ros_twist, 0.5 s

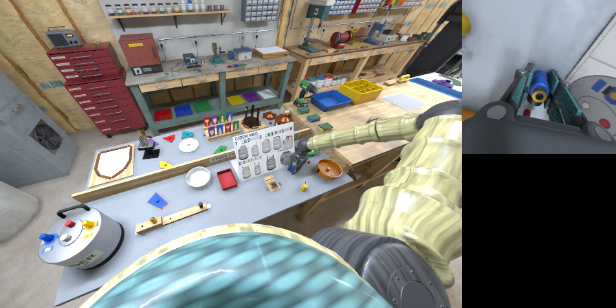R 561 -631 20, 0 0 -100, 97 23 0, 27. Base. Head -20 48. Camera 124 -26 861, 63 -23 -74, -34 -94 0

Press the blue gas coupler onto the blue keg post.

twist: {linear: {x: 0.008, y: 0.058, z: 0.122}, angular: {x: 0.00, y: 0.00, z: -0.28}}
gripper: {position: 0.001}
cmd_vel: {linear: {x: 0.000, y: 0.000}, angular: {z: 0.000}}
head: {pan: 0.00, tilt: 0.00}
